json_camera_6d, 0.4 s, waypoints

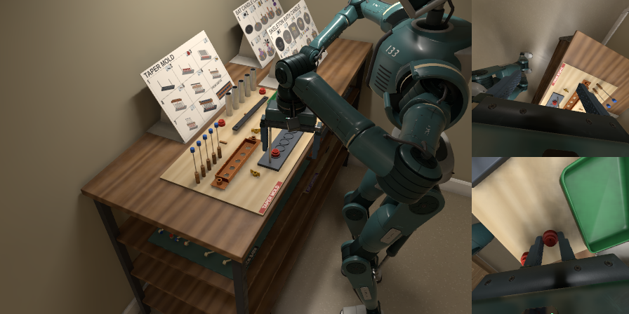R 286 -226 1567, 5 76 64, -72 -42 55, 29. L 130 -19 917, 5 76 64, -95 -15 26, 110. Base. Camera 1742, -5 -76 -65
{"right": {"position": [0.286, -0.226, 1.567], "rotation": [-0.690, 0.494, -0.529, -0.722, -0.416, 0.552], "gripper": 0.029}, "left": {"position": [0.130, -0.019, 0.917], "rotation": [-0.297, 0.629, -0.718, -0.953, -0.152, 0.260], "gripper": 0.110}, "base": [0.000, 0.000, 0.000]}

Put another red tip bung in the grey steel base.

{"right": {"position": [0.286, -0.240, 1.556], "rotation": [-0.690, 0.494, -0.529, -0.722, -0.417, 0.552], "gripper": 0.018}, "left": {"position": [0.130, -0.019, 0.917], "rotation": [-0.297, 0.629, -0.718, -0.953, -0.152, 0.260], "gripper": 0.110}, "base": [0.000, 0.000, 0.000]}
